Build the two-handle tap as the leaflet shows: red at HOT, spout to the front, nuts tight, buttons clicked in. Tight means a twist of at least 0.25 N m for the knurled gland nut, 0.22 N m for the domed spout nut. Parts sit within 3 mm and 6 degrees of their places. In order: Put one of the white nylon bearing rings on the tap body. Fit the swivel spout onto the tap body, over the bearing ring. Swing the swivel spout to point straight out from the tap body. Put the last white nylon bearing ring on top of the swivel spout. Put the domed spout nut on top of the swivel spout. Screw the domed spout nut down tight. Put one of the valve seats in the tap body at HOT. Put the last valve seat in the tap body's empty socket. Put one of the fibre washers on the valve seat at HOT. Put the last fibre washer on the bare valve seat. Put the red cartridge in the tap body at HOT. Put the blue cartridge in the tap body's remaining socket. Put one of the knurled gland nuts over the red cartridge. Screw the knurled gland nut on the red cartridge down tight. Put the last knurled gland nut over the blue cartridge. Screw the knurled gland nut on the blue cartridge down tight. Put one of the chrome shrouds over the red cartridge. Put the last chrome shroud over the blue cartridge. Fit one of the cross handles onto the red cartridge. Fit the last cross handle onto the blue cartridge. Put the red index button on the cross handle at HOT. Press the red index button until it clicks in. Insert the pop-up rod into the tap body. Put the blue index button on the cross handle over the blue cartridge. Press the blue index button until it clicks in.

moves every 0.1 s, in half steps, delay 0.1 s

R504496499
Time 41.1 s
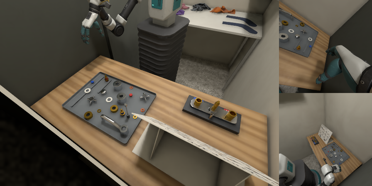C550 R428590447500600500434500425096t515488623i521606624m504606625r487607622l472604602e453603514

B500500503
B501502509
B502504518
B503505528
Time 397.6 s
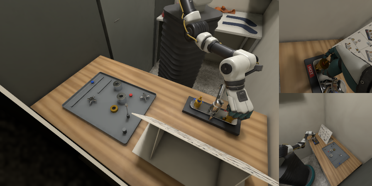C550 R602625327512599502520500402022t509520625i520569625m506545569r490542561l478541556e575577428

Rt509514497i497489498
Rt504498500i498503501
Rt502495500i498506501
Rt499496500i501505500
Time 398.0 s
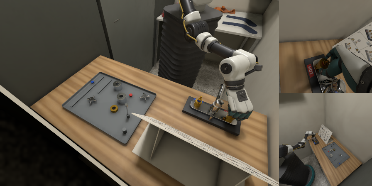C550 R602624327512599502520499402025t517518624i514572625m506545569r490542561l478541556e575577428

Rt491498500i508502500
Rt483503500i516497500
Rt480508500i519493500
Rt485510499i513491499
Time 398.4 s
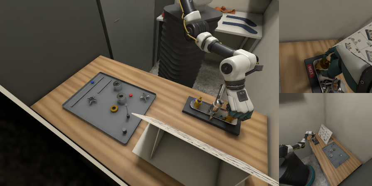C550 R603625327512599502520500402027t504517625i526574626m506545569r490542561l478541556e575577428

Rt496511500i504490499
Rt505513500i495488498
Rt509513499i492487497
Rt511509500i493491498
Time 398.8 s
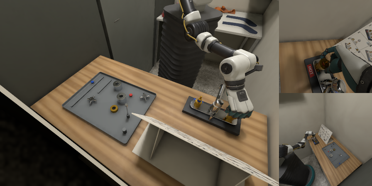C550 R602624327512599502520500402012t496527625i533563625m506545569r490542561l478541556e575577428

Rt512508500
Rt513508500i493492497
Rt514508499i492492497
Rt515509498i491492496
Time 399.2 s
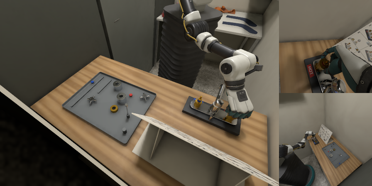C550 R602624327512599502520500402016t499524625i530565625m506545569r490542561l478541556e575577428

Rt515510498i490492497
Rt515512497i491490497
Rt513513497i492489497
Rt511514497
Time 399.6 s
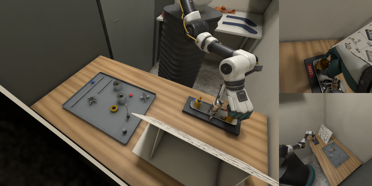C550 R602625327512599502520500402023t511520625i519570625m506545569r490542561l478541556e575577428

Rt505499499i497502500
Rt502496499i499505500
Ri499505500
Rt494498500i504503500
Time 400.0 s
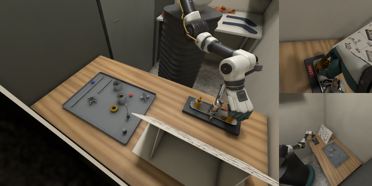C550 R603624327512599502520500402027t517517624i514573625m506545569r490542561l478541556e575577428

Rt486501500i513499500
Rt480506500i519494500
Rt482509500i517492500
Rt492510500i508491499
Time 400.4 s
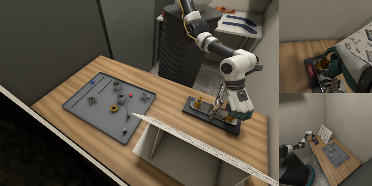C550 R603624327512599502520500402025t500519624i530572625m506545569r490542561l478541556e575577428

Rt502512500i498489498
Rt509514500i493487498
Rt511509500i493490498
Rt511508500
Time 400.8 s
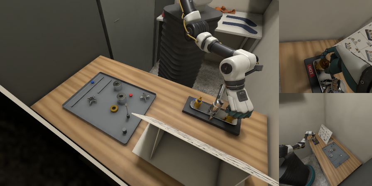C550 R602624327512599502520500402012t496527624i533563625m506545569r490542561l478541556e575577428

Rt512508500i493492497
Rt513508499i493493497
R501498504t514508499i491493497
Rt515510498i491493497
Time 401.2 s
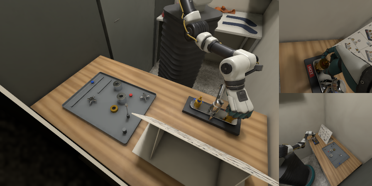C550 R602624327512599502520500402017t500523624i529565625m506545569r490542561l478541556e575577428

Rt515511497i491491497
Rt514513497i492490497
Rt512514497
Rt506500500i496502501
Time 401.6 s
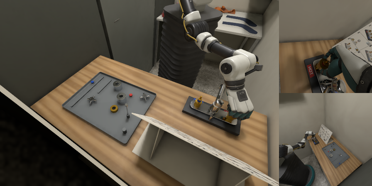C550 R602624327512599502520499402023t513519625i517569625m506545569r490542561l478541556e575577428

Rt503498500i498504501
Rt501496499i498506500
Rt497496499i501503499
Rt489499500i509501500
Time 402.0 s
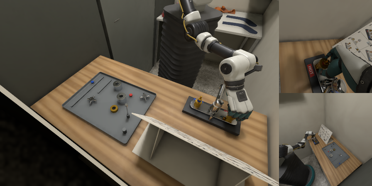C550 R602625327512599502520500402029t516516624i514575625m506545569r490542561l478541556e575577428

Rt482504500i517496500
Rt480509500i519492500
Rt488510500i512491499
Rt498511500i502490499
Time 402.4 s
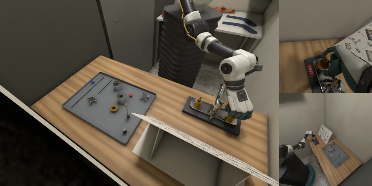C550 R602625327512599502520500402022t496520624i533570625m506545569r490542561l478541556e575577428

Rt507513500i494488498
Rt509513499i492487497
Rt511508500i494491498
Rt512507500i494492498
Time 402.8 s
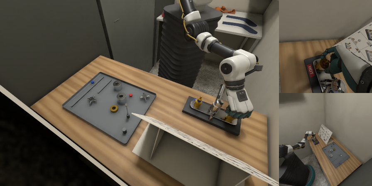C550 R602625327512599502520500402011t496528624i532563625m506545569r490542561l478541556e575577428

Rt513507500i493492497
Rt513508499i491493497
Rt514509498i490492497
Rt515510498i491492497
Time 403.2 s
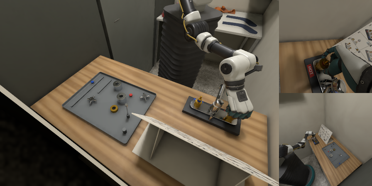C550 R602625327512599502520500402019t504522625i525567625m506545569r490542561l478541556e575577428

Rt514512497i492490497
Rt513513497i494489497
hold
Rt504499499i497503500
